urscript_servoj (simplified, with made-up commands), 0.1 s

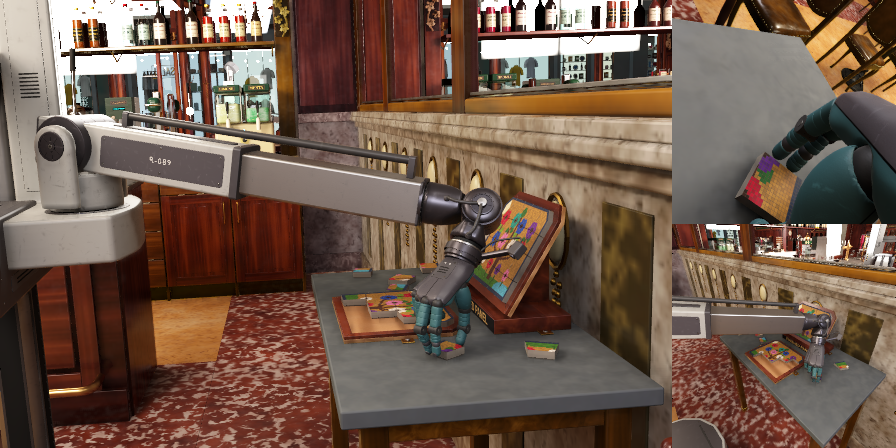R joints 26 80 310 -30 -102 125, 661 -405 21, 0 1 -100, -87 -48 -1, 50, tips 15 14 122, 24 79 123, 7 78 123, -9 32 78, -18 32 70. Torso joints 597. Base. Camera 312 -1484 410, 16 97 -16, 98 -17 -4
servoj([0.4507, 1.3949, 0.310, -0.5180, -1.7737, 2.1763])
rq_move(119)
set_thumb([0.015, 0.014, 0.122])
set_index([0.024, 0.079, 0.123])
set_middle([0.007, 0.078, 0.123])
set_ring([-0.009, 0.032, 0.078])
set_little([-0.018, 0.032, 0.070])
set_torso([0.597])
set_base([0.000, 0.000, 0.0000])

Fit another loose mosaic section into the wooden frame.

servoj([0.4501, 1.3923, 0.310, -0.5184, -1.7703, 2.1779])
rq_move(141)
set_thumb([0.015, 0.018, 0.122])
set_index([0.024, 0.074, 0.123])
set_middle([0.007, 0.072, 0.123])
set_ring([-0.009, 0.032, 0.077])
set_little([-0.018, 0.032, 0.071])
set_base([0.000, 0.000, -0.0002])
